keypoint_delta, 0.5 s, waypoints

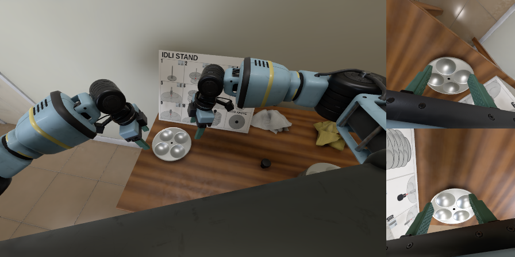R 9 461 346, -20 98 -4, 20 0 -98, 70. L -174 464 304, 21 98 4, -21 0 98, 70. Base. Camera 564, 0 80 60, 100 0 0

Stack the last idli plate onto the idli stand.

R489526503501500500500500500 L494522508499500501498502501
